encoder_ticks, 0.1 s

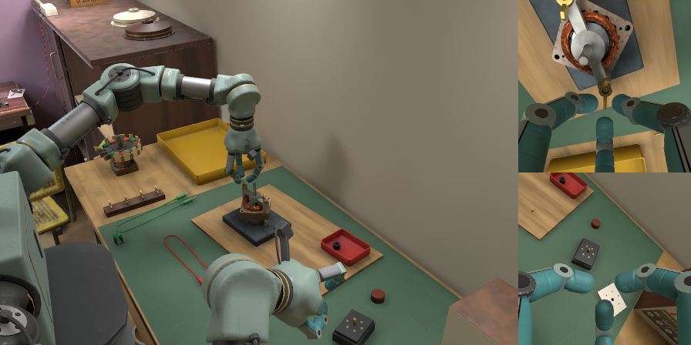R joints 60 62 -29 128 -137 95 -89, 518 -269 228, 71 34 -61, 42 -91 0, 24, tips 0 -20 133, 17 9 133, -17 10 133. L joints 112 32 -118 68 -100 102 -158, 601 280 132, -1 5 -100, -92 -39 -1, 17, tips 0 17 146, 15 -8 146, -14 -8 147. Torso joints 257. Base. Camera 201 -777 804, 34 79 -51, 91 -41 -4
2729,2758,1714,3507,489,3132,1039,24,0,-20,133,17,9,133,-17,10,133,3327,2407,701,2821,907,3213,247,17,0,17,146,15,-8,146,-14,-8,147,257,0,0,2048

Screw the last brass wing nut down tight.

2730,2758,1713,3507,488,3133,1039,24,0,-20,133,18,10,133,-18,10,133,3330,2417,721,2820,904,3225,523,17,0,18,146,15,-8,146,-14,-8,147,257,0,0,2048
